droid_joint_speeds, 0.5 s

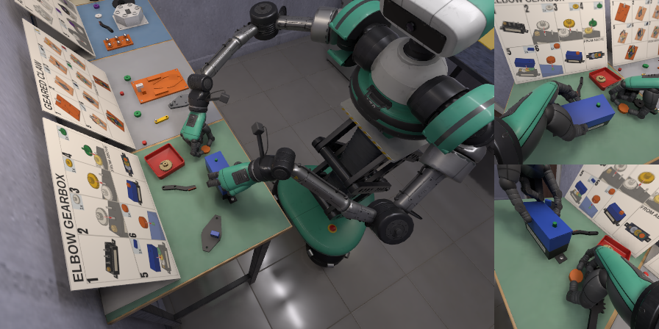R joints 83 55 -84 84 105 -46 -6, 586 -195 3, -17 29 -94, 86 51 0, 14, tips 18 26 108, 17 65 108, 7 44 63, -10 42 57, -22 41 52. L joints 53 17 -44 96 34 -68 62, 588 -54 70, 1 -57 -82, -100 -1 -1, 48, tips 14 -14 124, 23 -77 125, 6 -78 125, -10 -43 55, -22 -42 51. Torso joints 221. Base. Camera 753 334 795, -28 -45 -85, -88 47 5

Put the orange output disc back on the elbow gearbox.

[0.27, 0.02, 0.01, 0.12, -0.02, -0.20, 0.25, 1.00, -0.004, -0.024, 0.015, -0.007, 0.022, 0.018, 0.000, 0.001, -0.002, -0.002, 0.002, -0.003, -0.001, 0.004, -0.004, 0.03, 0.00, 0.01, 0.01, 0.02, -0.04, 0.00, 0.34, 0.000, 0.034, 0.000, 0.000, -0.025, 0.001, 0.000, -0.025, 0.002, 0.000, 0.002, 0.006, 0.000, 0.000, 0.000, -0.002, 0.000, 0.000, 0.000]
